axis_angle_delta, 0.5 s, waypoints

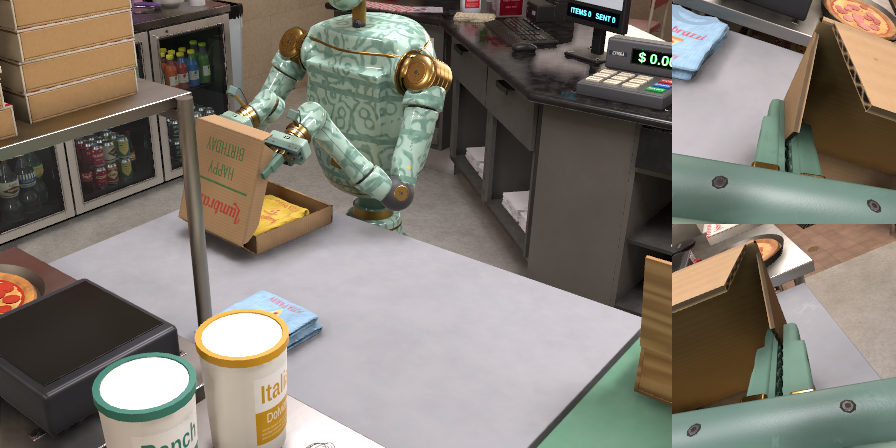R 526 -117 1077, 95 -13 -28, -15 -99 -5, 2. L 539 128 1064, 91 11 -40, 14 -99 4, 2. Base. Camera 1730 1556 1810, -64 -64 -43, -70 71 -1

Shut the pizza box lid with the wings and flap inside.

right position: -5.0 0.3 -1.5; rotation: 0.05 -0.99 0.10 10.0; gripper: 0.0
left position: -4.6 -0.2 -1.4; rotation: 0.08 -1.00 -0.03 9.9; gripper: 0.0
